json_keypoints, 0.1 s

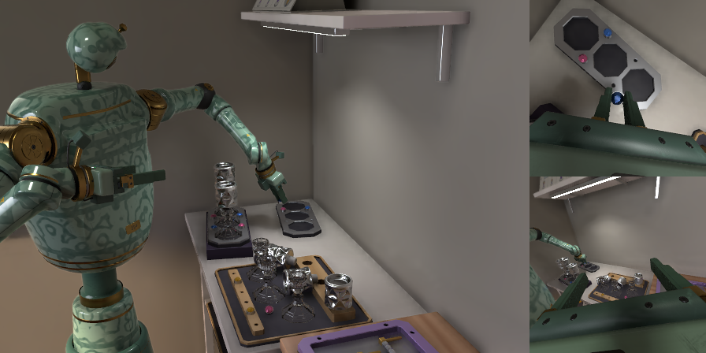R 393 -239 459, 39 92 -9, 92 -38 12, 110. L 317 603 113, 23 40 -89, 86 -50 0, 21. Base. Camera 1095 -1107 784, -42 86 -30, 90 43 -3
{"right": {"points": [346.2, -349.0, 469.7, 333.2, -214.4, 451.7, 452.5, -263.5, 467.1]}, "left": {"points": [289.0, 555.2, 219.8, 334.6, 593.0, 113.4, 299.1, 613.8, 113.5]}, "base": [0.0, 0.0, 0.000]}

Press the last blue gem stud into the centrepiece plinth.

{"right": {"points": [346.7, -349.3, 469.4, 333.6, -214.7, 451.5, 453.0, -263.8, 467.0]}, "left": {"points": [287.6, 561.1, 184.3, 323.9, 604.8, 78.1, 306.1, 614.8, 78.1]}, "base": [-0.1, 0.0, 0.000]}
